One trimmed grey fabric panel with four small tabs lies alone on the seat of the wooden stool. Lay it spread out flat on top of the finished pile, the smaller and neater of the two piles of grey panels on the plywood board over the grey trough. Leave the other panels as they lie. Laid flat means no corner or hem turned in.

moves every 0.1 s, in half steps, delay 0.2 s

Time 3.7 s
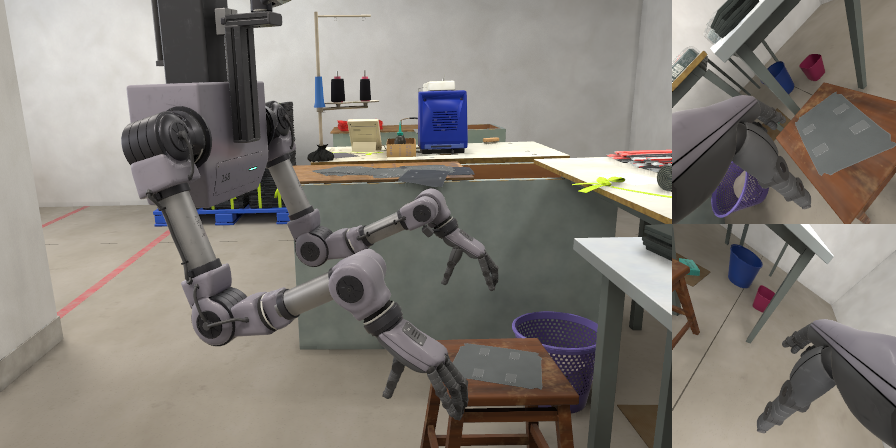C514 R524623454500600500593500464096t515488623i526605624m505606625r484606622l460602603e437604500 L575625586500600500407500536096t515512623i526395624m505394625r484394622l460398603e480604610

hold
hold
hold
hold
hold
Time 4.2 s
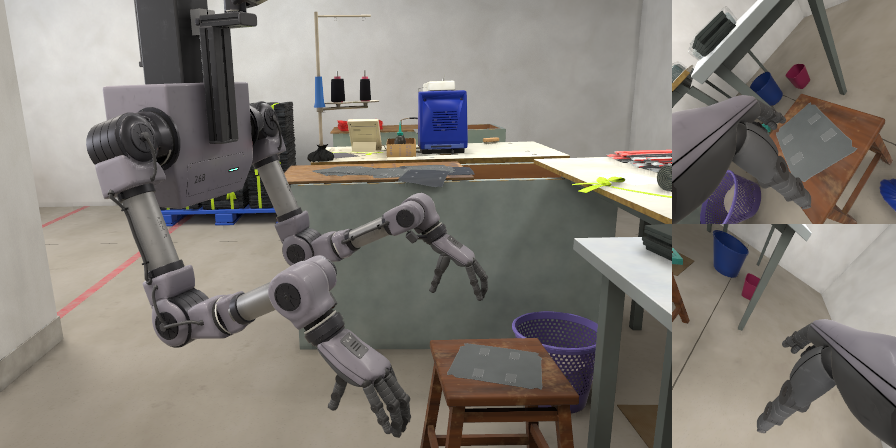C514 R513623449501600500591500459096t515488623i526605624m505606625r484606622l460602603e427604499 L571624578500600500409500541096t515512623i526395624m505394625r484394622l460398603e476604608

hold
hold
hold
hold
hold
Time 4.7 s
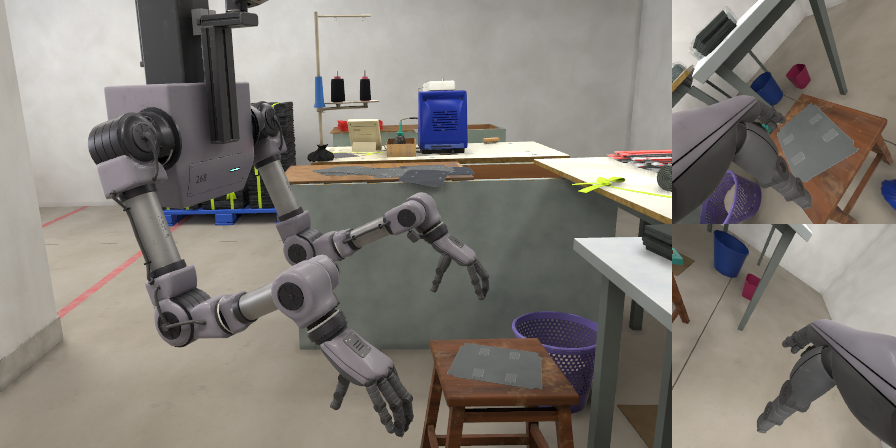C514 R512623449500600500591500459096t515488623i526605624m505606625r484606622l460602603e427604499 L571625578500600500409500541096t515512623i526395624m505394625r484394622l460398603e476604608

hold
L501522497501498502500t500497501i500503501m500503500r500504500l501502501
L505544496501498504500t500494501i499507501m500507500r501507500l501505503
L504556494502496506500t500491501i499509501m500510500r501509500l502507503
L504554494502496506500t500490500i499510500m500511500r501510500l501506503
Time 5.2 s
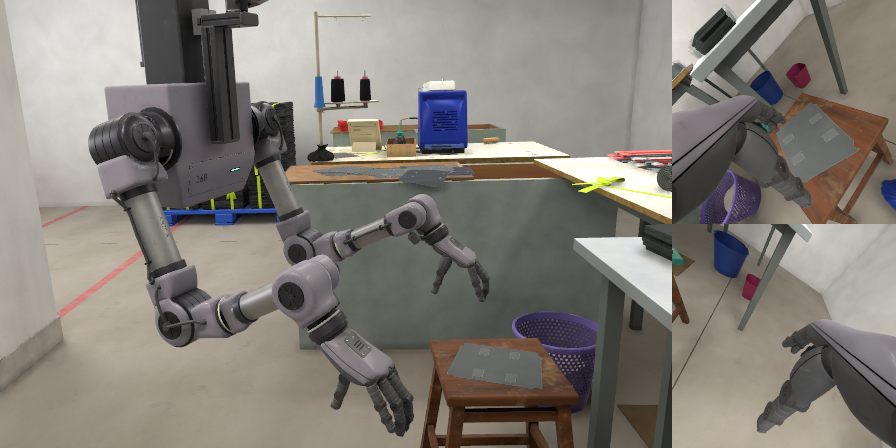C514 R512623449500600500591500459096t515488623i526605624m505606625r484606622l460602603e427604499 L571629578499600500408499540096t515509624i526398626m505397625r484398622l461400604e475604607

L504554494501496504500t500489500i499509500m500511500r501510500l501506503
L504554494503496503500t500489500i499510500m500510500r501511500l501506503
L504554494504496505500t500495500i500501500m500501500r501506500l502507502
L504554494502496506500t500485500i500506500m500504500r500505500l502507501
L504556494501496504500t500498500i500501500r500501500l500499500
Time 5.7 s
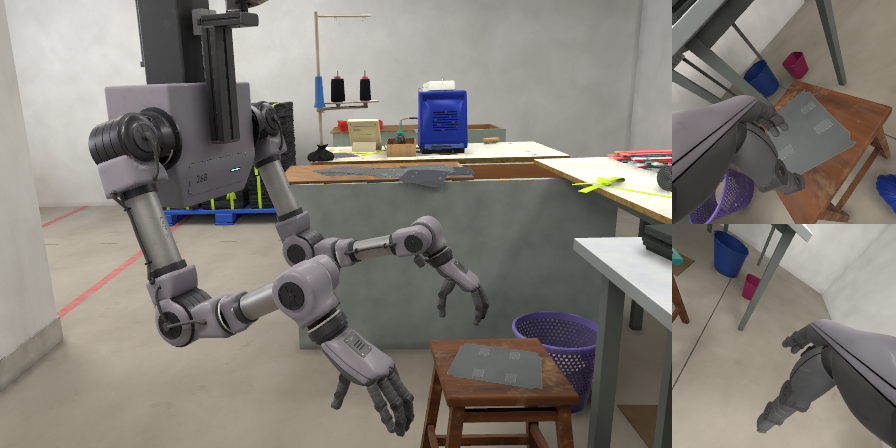C514 R512623449500600500591500459096t515488623i526605624m505606625r484606622l460602603e427604500 L572643576494600503407493537066t515493624i524413626m505412625r486413622l463412609e476604605

L504558494501496504500t500499500i500503500m500505500r500502500l500499499
L502558495501498504500t500495500i500503500m500502500l500499499
L503554497501498504500t500501500i500502500m500501500l500499499
L502548499l500499499
L500546500l499497499
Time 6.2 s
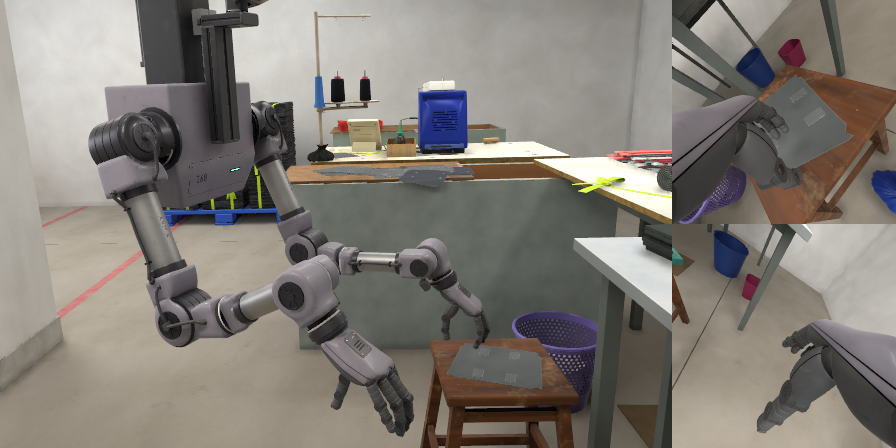C514 R512623449500600500591500459096t515488623i526605624m505606625r484606622l460602603e427604500 L573658575490599504407489534054t515486625i524417626m505416625r486416622l465418611e478603603

L498540501
L500528500t500501500
L498518501
Li500496500
L491516503i501494500
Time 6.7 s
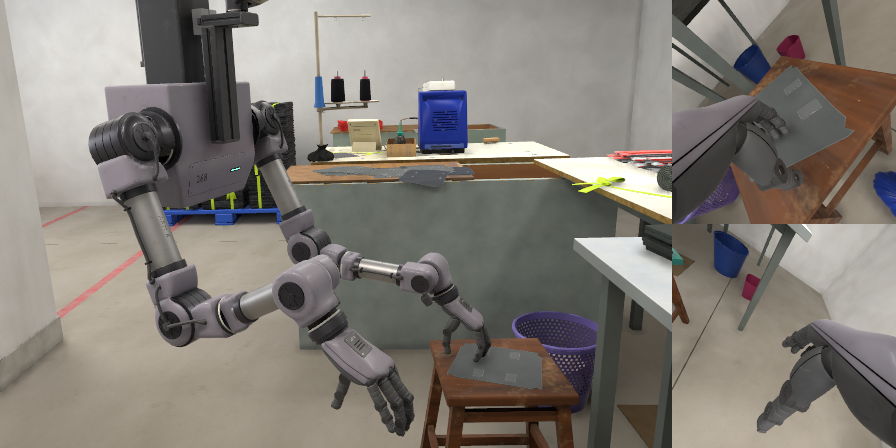C514 R512623449500600500591500459096t515488623i526605624m505606625r484606622l460602603e427604500 L574665575491600503406491534055t515490625i523421625m505418625r486416622l465419611e479602603

Li501493500m500497501
L489514504i501493500m500497501
L481508507i501492501m500496501
L470502511
L460502514i501495500
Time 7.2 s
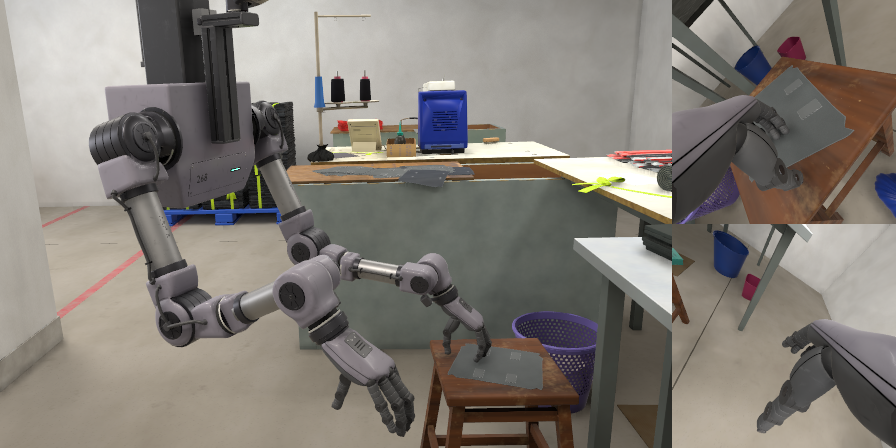C514 R512623449500600500591500459096t515488623i526605624m505606625r484606622l460602603e427604499 L573665575491600503406491534058t515490625i524417625m505415625r486416622l465419611e477603603

L456504513501500502500i500498500m500501501
L453506517499500496500i500500499
L453508517496500489500i500503500m500502501
L455512516493500479500i500504500
L462516513490500472500m500503500
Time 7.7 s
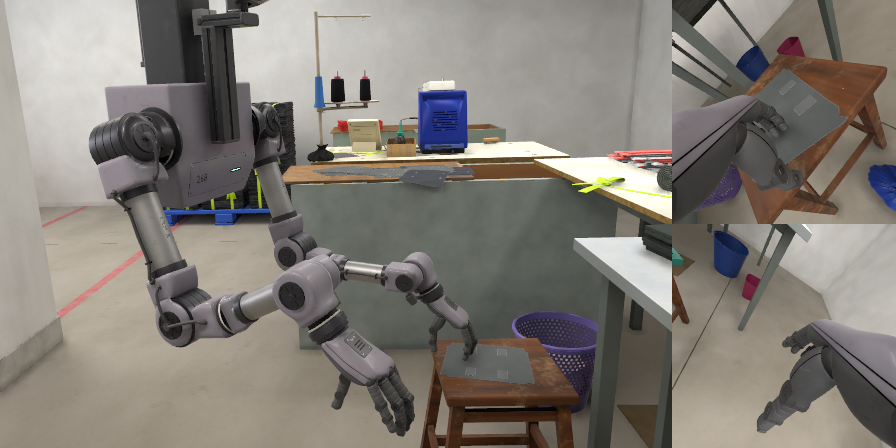C514 R512623449500600500591500459096t515488623i526605624m505606625r484606622l460602603e427604499 L563665578495600502406495534061t515490625i524413625m505414626r486416622l465419611e465607608

L470518511488500466500i500502500
L475518509487500464500
L481518507487500464500m500503500
L487516505488500466500
L492512501491500480500m500504499
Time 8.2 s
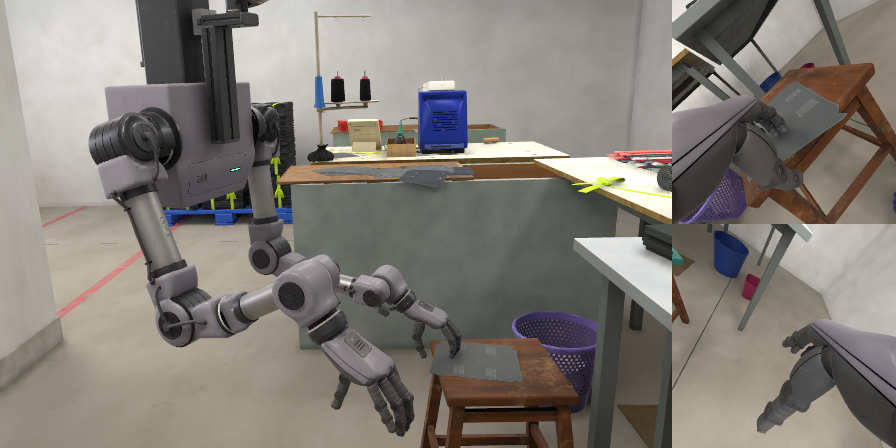C514 R512623449500600500591500459096t515488623i526605624m505606625r484606622l460602603e427604499 L558668580525596492409526533059t515490625i524416625m505415626r486416622l465419611e449609614

L496506499495500491500
hold
hold
Lt500499500i500502500m500503500r500502500l499494498
L496500501t500495500i500505500m500505500r500505500l499498498
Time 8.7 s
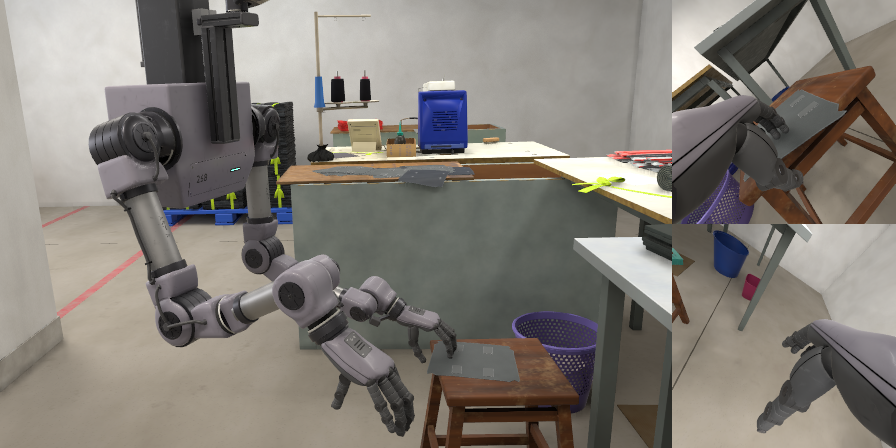C514 R512623449500600500591500459096t515488623i526605624m505606625r484606622l460602603e427604499 L558669580535593488412537531058t515490625i524416625m505417625r486416622l465419611e446610615

L496500501i500505500
L496500501t500496500i500505500m500505500r500505500
L496500501t500496500i500505500m500505500r500505500l500502499
L496500501t500496500i500505500r500505500l501505500
L496500501t500496500i500505500m500505500r500505500l501506500
L496500501t500496500i500505500m500505500r500505500l501506500
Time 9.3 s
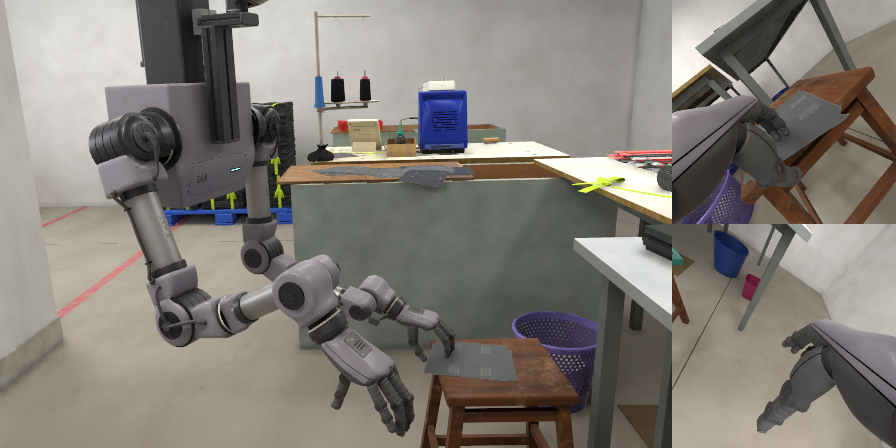C514 R512623449500600500591500459096t515488623i526605624m505606625r484606622l460602603e427604499 L557668581534593488412537531046t515484625i523423625m505422625r487424622l465419609e445609615

Lt500496500i500505500r500505500l501505500
L496500499t500496500i500505500m500505500r500505500l501506500
L496498499t500496500i499505500m500505500r500505500l501505500
Lt500496500i499506500m500505500r500505500l501505500
L498500501t500495500i499506500m500505500r500505500l501505500
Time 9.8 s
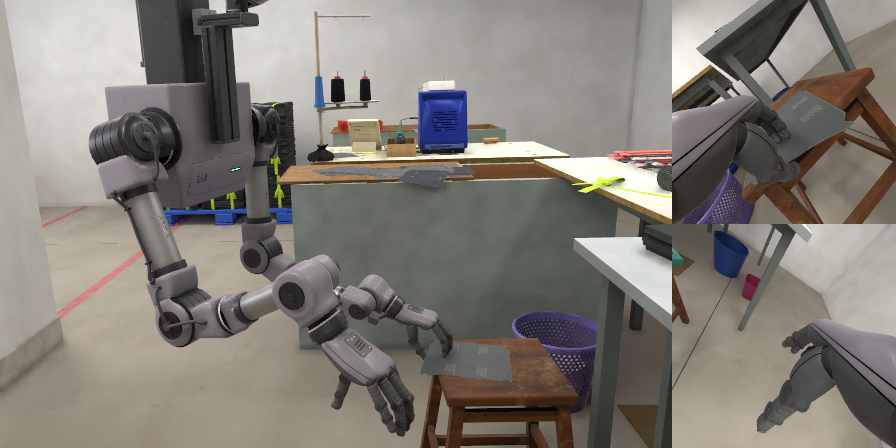C514 R512623449500600500591500459096t515488623i526605624m505606625r484606622l460602603e427604499 L556668581534593488412537531035t515478625i523429626m505427625r487431622l467428609e444609615

L498500501t500495500i499506500m500505500r500505500l501505500
L496500501t500495500i499507500m500505500r500505500l501505500
L496500501t500495500i499508499m500505500r500505500l501504500
L496500501t500495500i499509499m500505500r500505500l501504500
L496500501t500495500i499509499m500505500r500505500l501504500
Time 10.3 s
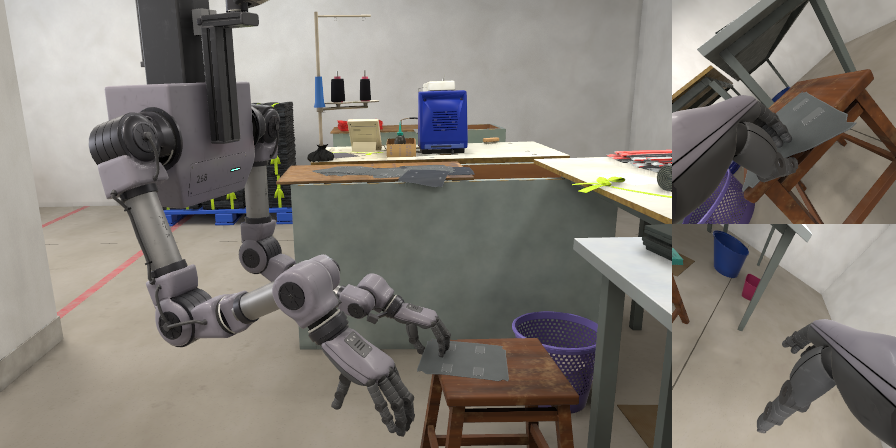C514 R512623449500600500591500459096t515488623i526605624m505606625r484606622l460602603e427604499 L556667581535593488412537531021t515471625i522435626m505434625r488439622l468436609e444609616

Lt500495500m500505500r500505500l501504500
L496502501t500495500i499508499m500505500r500506500l501504500
L494502502t500495500i499508499m500505500r501506500l501505500
L494502502t500494500i499508499m500506500r501506500l501505500
Lt500494499i500504499m500506499l501505500
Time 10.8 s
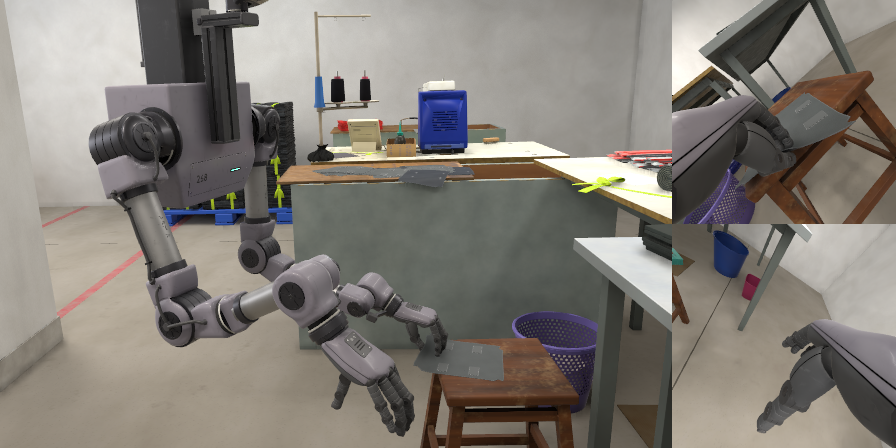C514 R512623449500600500591500459096t515488623i526605624m505606625r484606622l460602603e427604499 L556666581535593487412537531005t515464625i521444626m505442626r489448622l470442609e443609616

L496500501t500492499i500502499m500506500l501505500
L498478501t500492499m500506500r500502499l501505500
L500452500501500502500t500496499i500504499m500501499l501504500
L511426496502500506500t501490497i499509498m500503498
L523414492503500509500t502485495i499512497m500505497
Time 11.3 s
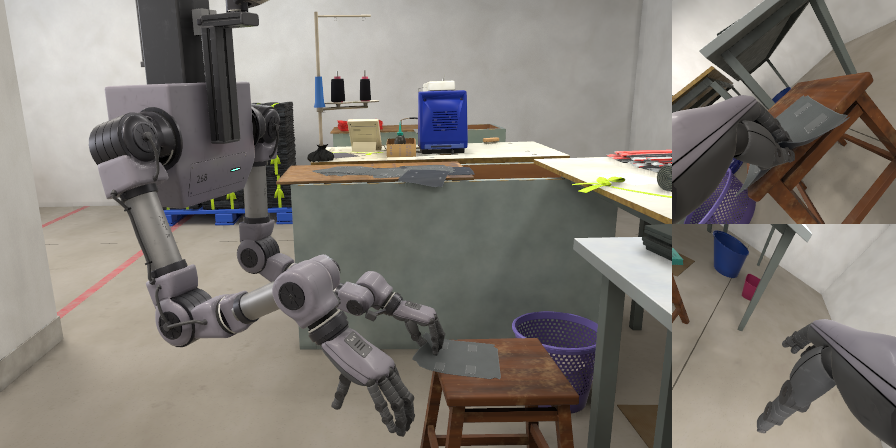C514 R512623449500600500591500459096t515488623i526605624m505606625r484606622l460602603e427604499 L555663581534593488412536531000t515460626i521446626m505447627r489453622l471450609e442609616

L534404488505500513500t502483494i499512496
L537402489505500515500
L537400496505500515500
L537404504505502515500m500506497
L539404516504508511500
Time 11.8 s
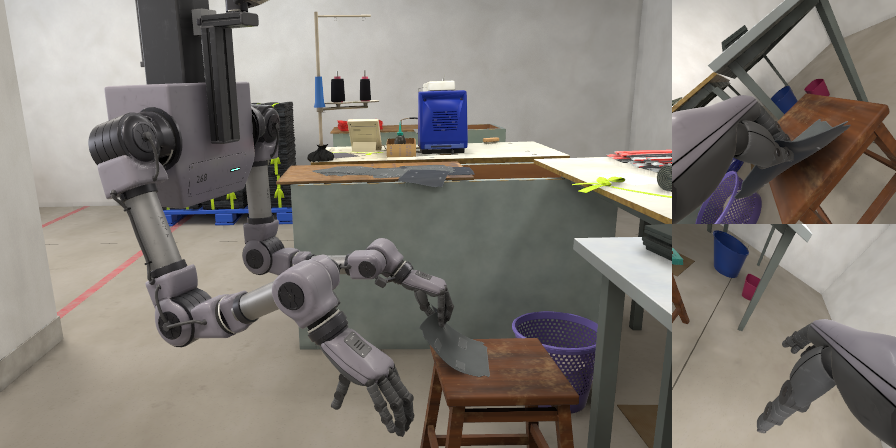C514 R512623449500600500591500459096t515488623i526605624m505606625r484606622l460602603e427604499 L561640579525596491409526532000t513459625i521449626m505447626r489453622l472452609e452609612

L543406525504516505500
L544408535503520501500
L547410543500522500500
L548412547498522501500
L549410549500522500500
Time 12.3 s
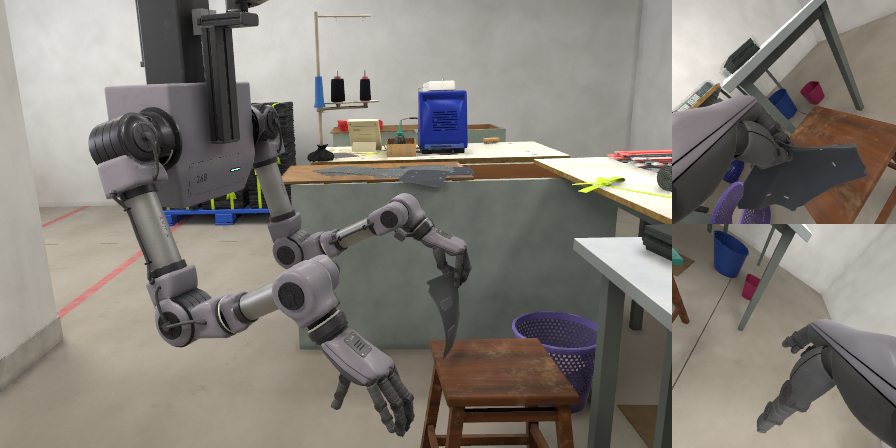C514 R512623449500600500591500459096t515488623i526605624m505606625r484606622l460602603e427604499 L572616585518598492412520543000t513459625i521449626m505447626r489453622l472452609e474605624

L549412549500522500500
L548412547500522500500
L546414547498522501500
L546412547498522501500
L549412549500522500500
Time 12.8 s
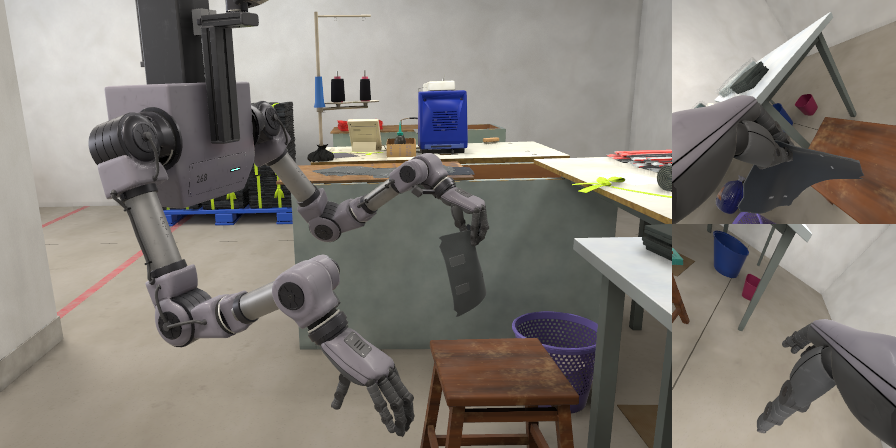C514 R512623449500600500591500459096t515488623i526605624m505606625r484606622l460602603e427604499 L584593597516598489422519560000t513459625i521449626m505447626r489453622l472452609e495589646

L549412549500522500500
L548412547498522501500
L548414547498520501500
L548412547499520498500
L549412549499520498500
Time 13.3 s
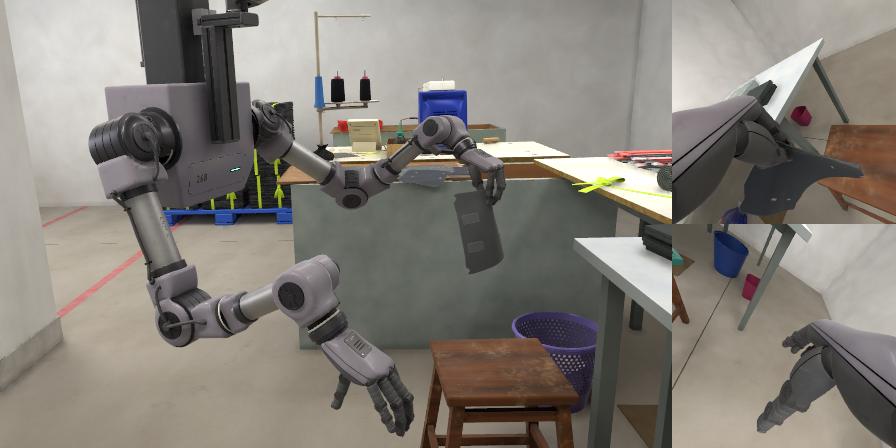C514 R512623449500600500591500459096t515488623i526605624m505606625r484606622l460602603e427604499 L597571609512598485436519574000t513459625i521449626m505447626r489453622l472452609e512569652

L549412549500522500500
L548412547502522499500
L541422539502518499500
L535434534502516499500
L530446530502514499500
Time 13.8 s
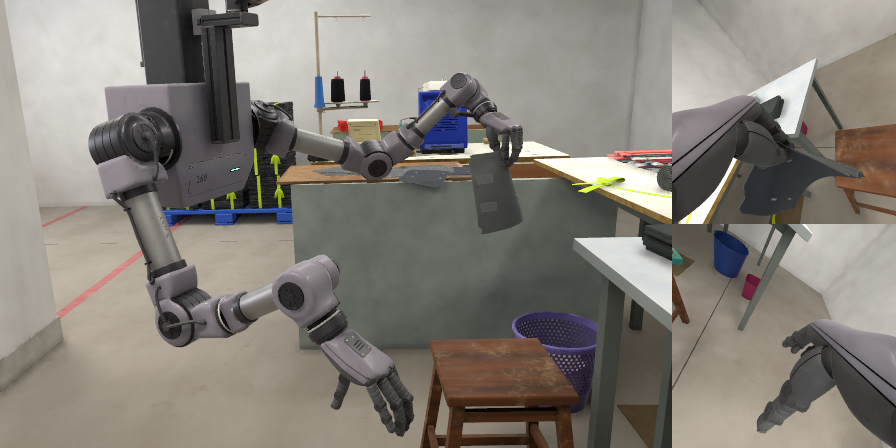C514 R512623449500600500591500459096t515488623i526605624m505606625r484606622l460602603e427604500 L609548621510598483451520585000t513459625i521449626m505447626r489453622l472452609e527544642

L519464517
L506488506502502499500
hold
hold
L502500499
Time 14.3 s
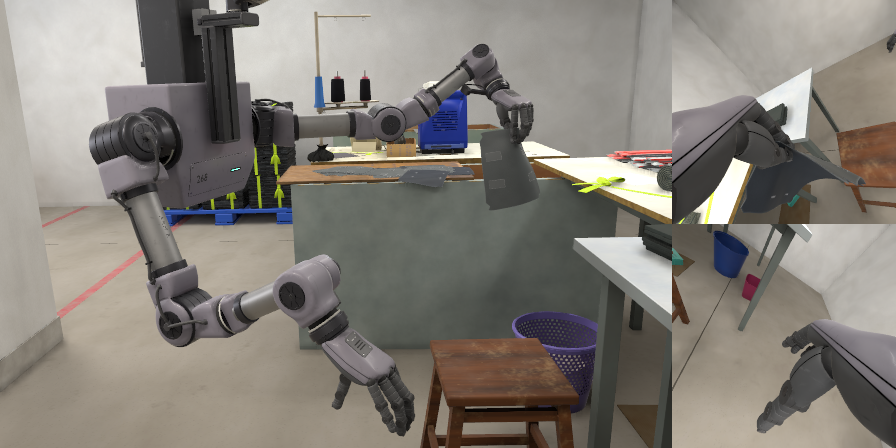C514 R512623449500600500591500459096t515488623i526605624m505606625r484606622l460602603e427604500 L614539626509598482458520589000t513459625i521450626m505447626r489453622l472452609e531526637

hold
hold
hold
hold
hold
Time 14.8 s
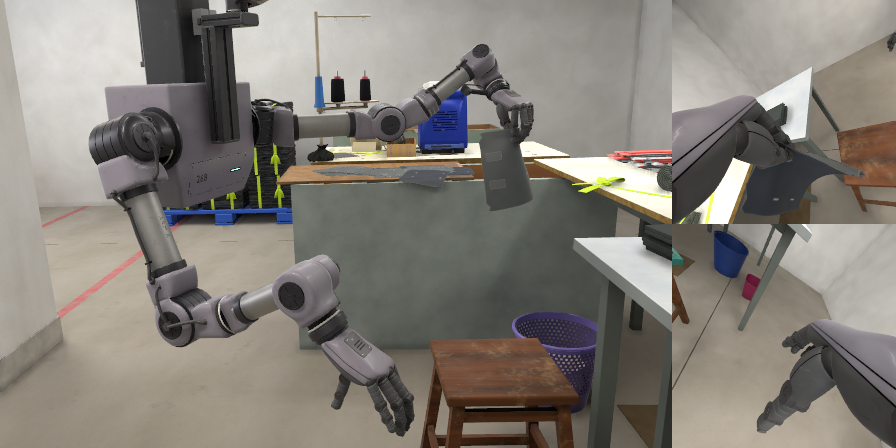C514 R512623449500600500591500459096t515488623i526605624m505606625r484606622l460602603e427604499 L614539626509598482458520589000t513459625i521450626m505447626r489453622l472452609e531526637

hold
hold
hold
hold
hold
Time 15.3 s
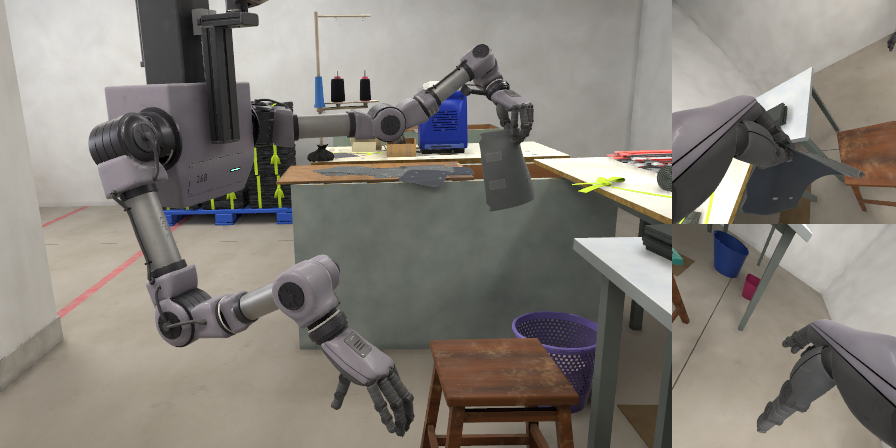C514 R512623449500600500591500459096t515488623i526605624m505606625r484606622l460602603e427604499 L614539626509598483458520589000t513459625i521450626m505447626r489453622l472452609e531526637

hold
hold
hold
hold
hold
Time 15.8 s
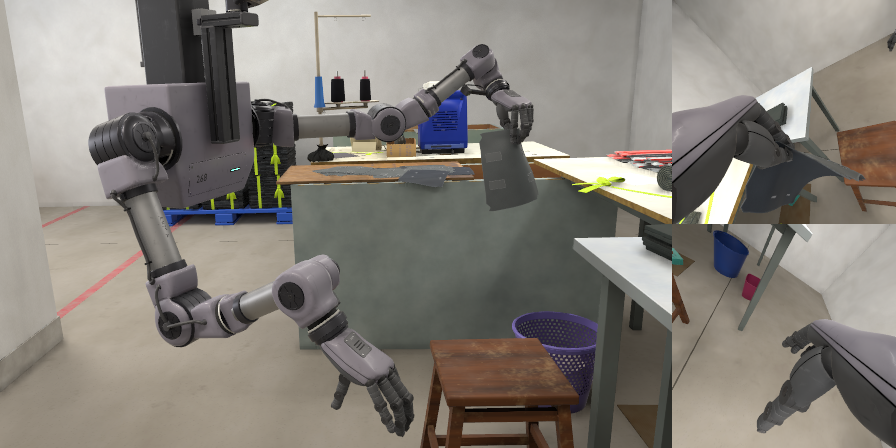C514 R512623449500600500591500459096t515488623i526605624m505606625r484606622l460602603e427604499 L614539626509598483458520589000t513459625i521450626m505447626r489453622l472452609e531526637

hold
hold
hold
B499504503
B498511507
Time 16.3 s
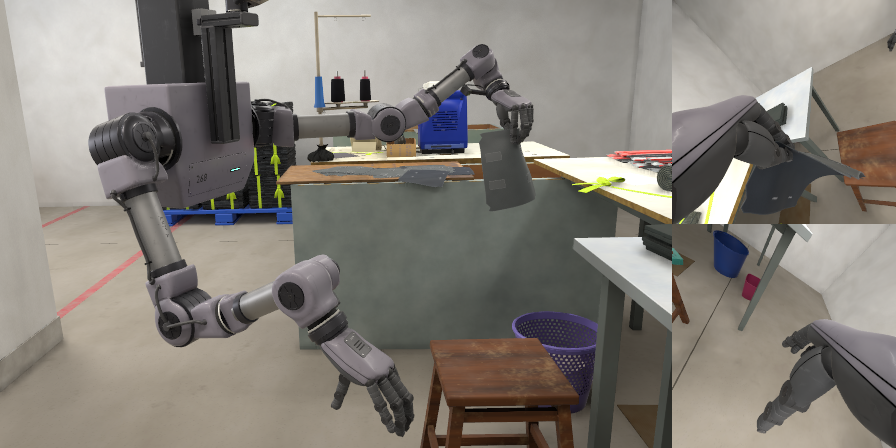C514 R512623449500600500591500459096t515488623i526605624m505606625r484606622l460602603e427604499 L614539626509598483458520589000t513459625i521450626m505447626r489453622l472452609e531526637

B496519512
B493527517
B491534522
B489540526
B488547531
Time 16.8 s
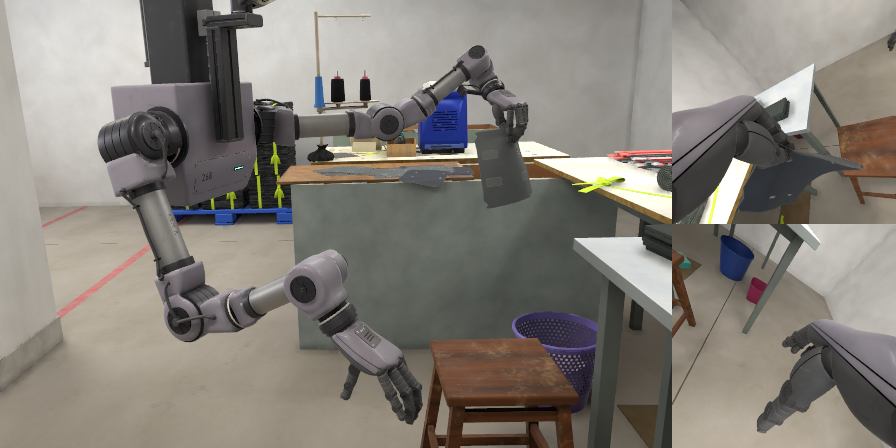C514 R518623461500600500593500463096t515488623i526605624m505606625r484606622l460602603e432604511 L613539642510598483455520587000t513459625i521450626m505447626r489453622l472452609e530526653

B486553534
L499498504 B484559538
B483562540
B482566543
B481569545
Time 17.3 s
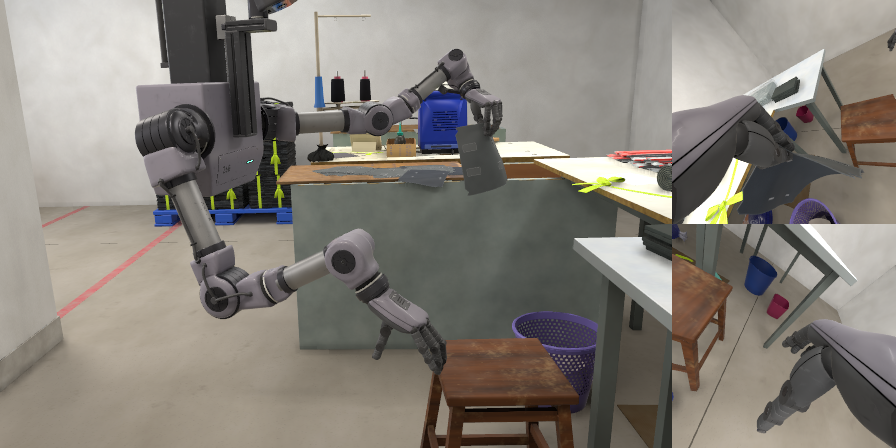C514 R534623502500600500597500474096t515488623i526605624m505606625r484606622l460602603e443604542 L607539693512598484445520581000t513459625i521450626m505447626r489453622l472452609e522526695

B480572546
B480572547
B479574548
B479573548
B480570545
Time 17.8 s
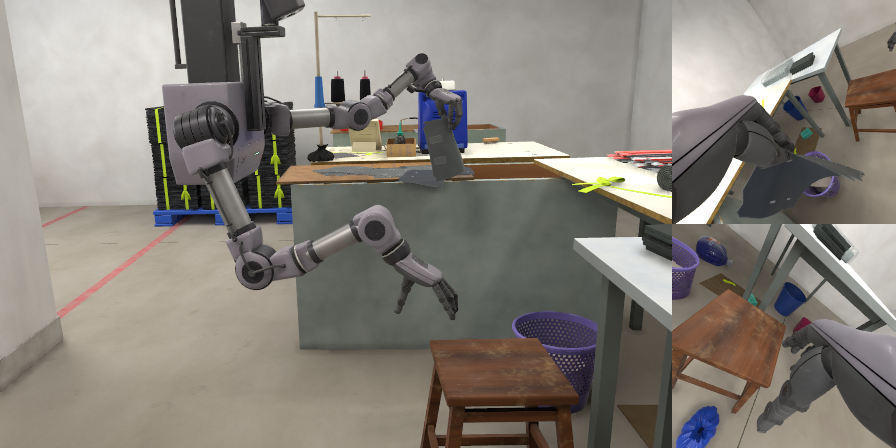C514 R548623559500600500600500490096t515488623i526605624m505606625r484606622l460602603e452604585 L588539760514598486432520571000t513459625i521449626m505447626r489453622l472452609e504526750

B481567544
B482564542
B483562540
B485557537
B487551533
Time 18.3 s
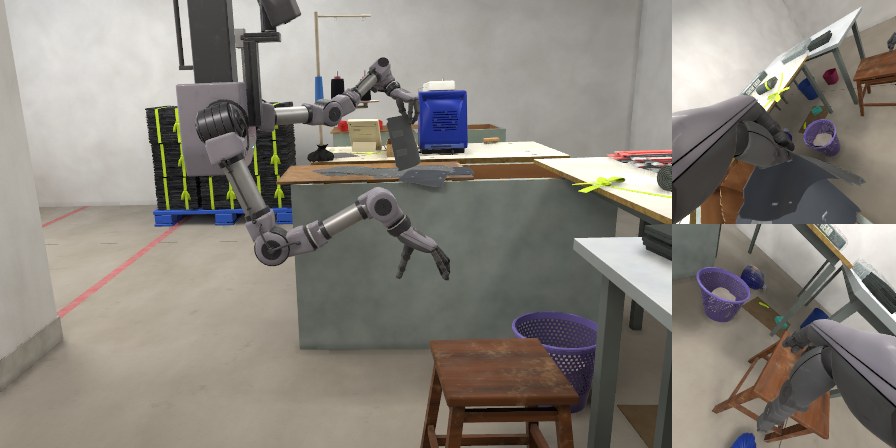C514 R552623617500600500600500506096t515488623i526605624m505606625r484606622l460602603e453604627 L560539822516598488422520559000t513459625i521449626m505447626r489453622l472452609e479526797

B488545530
B490538524
B492531520
B494524516
B496516511
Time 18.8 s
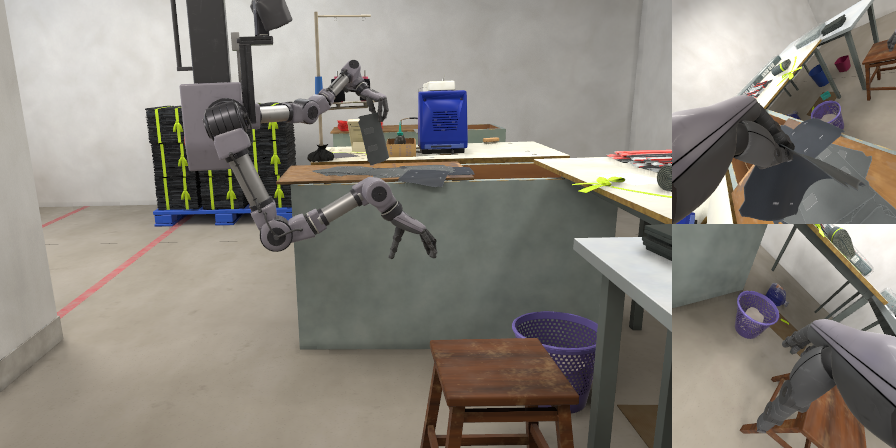C514 R549623657500600500599500517096t515488623i526605624m505606625r484606622l460602603e450604653 L535539861517598490416520550000t513459625i521449626m505447626r489453622l472452609e459526825

B498509505
hold
hold
hold
hold
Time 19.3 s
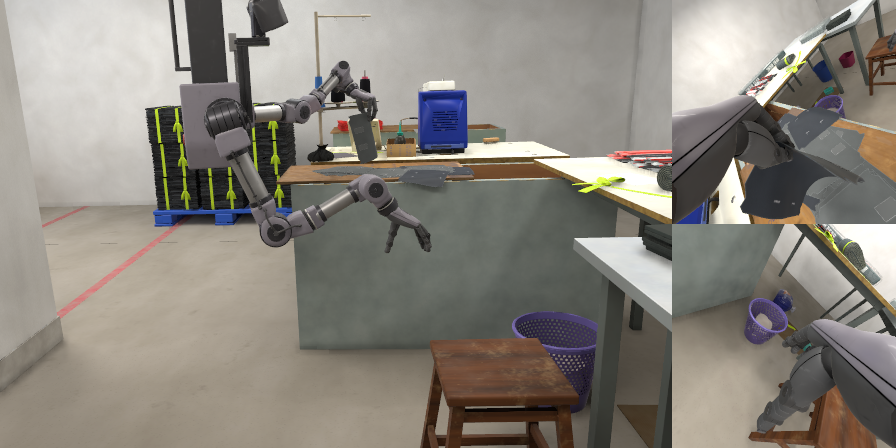C514 R548623667500600500598500520096t515488623i526605624m505606625r484606622l460602603e449604658 L528539870518598491414520548000t513459625i521449626m505447626r489453622l472452609e455526830

hold
hold
L500500500498500501500
hold
hold
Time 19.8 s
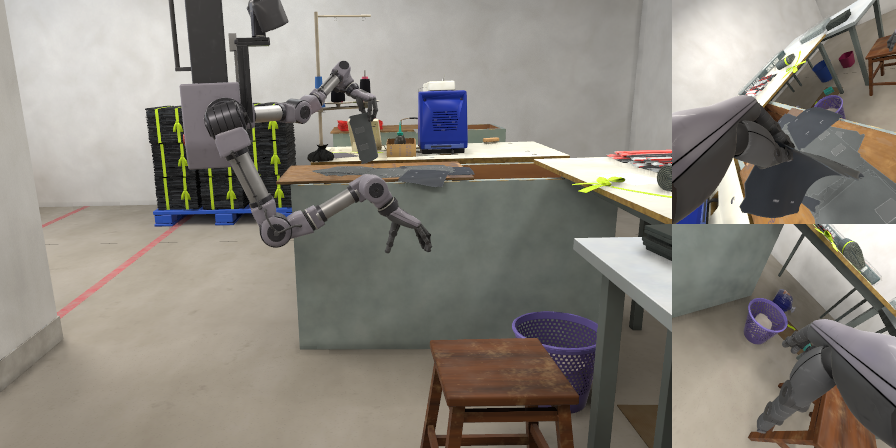C514 R548623666500600500598500520096t515488623i526605624m505606625r484606622l460602603e449604658 L528539870517598491414520548000t513459625i521449626m505447626r489453622l472452609e455526830

hold
hold
hold
hold
hold
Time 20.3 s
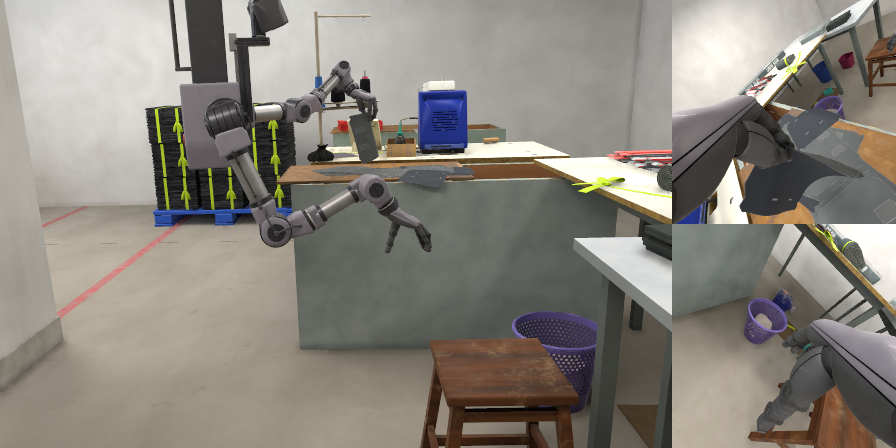C514 R548623666500600500598500520096t515488623i526605624m505606625r484606622l460602603e449604658 L528539870517598490414520548000t513459625i521449626m505447626r489453622l472452609e455526830

hold
hold
hold
hold
hold
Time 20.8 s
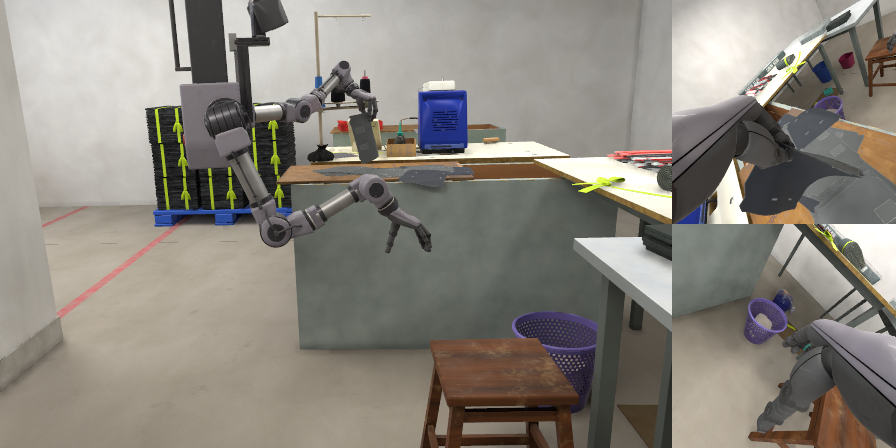C514 R548623666500600500598500520096t515488623i526605624m505606625r484606622l460602603e449604658 L528539870517598490414520548000t513459625i521449626m505447626r489453622l472452609e455526830

hold
hold
L482534509
L465568514
L453588518500498500500
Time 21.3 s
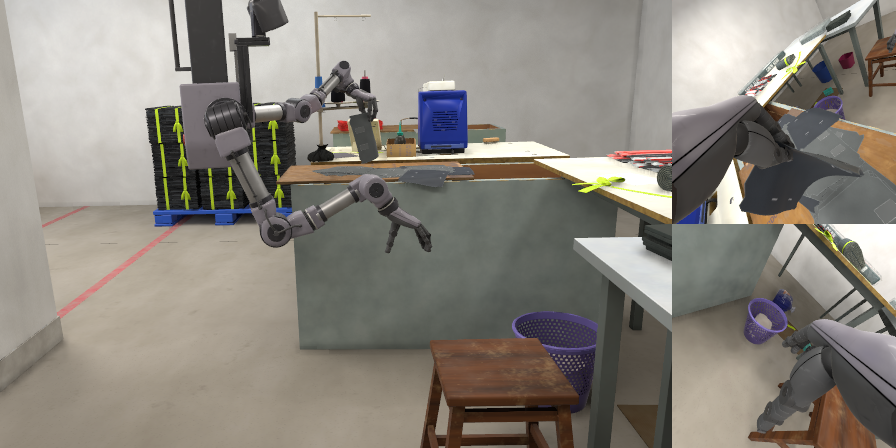C514 R548623666500600500598500520096t515488623i526605624m505606625r484606622l460602603e449604658 L528540870517598490414520548000t513459625i521449626m505447626r489453622l472452609e454528831

L453586517
L453584518500498500500
L453578518
L450574520
L448570520
